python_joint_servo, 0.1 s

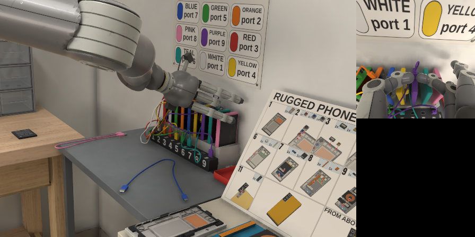R joints 72 98 70 107 22 -66 22, 766 -250 178, 85 -35 -40, -38 -93 1, 4, tips 0 -16 158, 30 95 177, 0 12 161, -30 94 177. Torso joints 910. Base. Camera -263 -810 473, 80 53 -29, 56 -83 4
arm.servo_j([1.260, 1.706, 1.221, 1.860, 0.385, -1.156, 0.392])
arm.gripper.move(0.004)
arm.move_thumb(0.000, -0.016, 0.158)
arm.move_index(0.030, 0.095, 0.177)
arm.move_middle(0.000, 0.012, 0.161)
arm.move_ring(-0.030, 0.094, 0.177)
torso.move(0.910)
base.move(0.000, 0.000, 0.000)

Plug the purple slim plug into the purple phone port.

arm.servo_j([1.257, 1.708, 1.218, 1.855, 0.384, -1.154, 0.391])
arm.gripper.move(0.000)
arm.move_thumb(0.000, -0.002, 0.150)
arm.move_middle(0.000, -0.009, 0.147)
base.move(0.000, 0.000, 0.001)
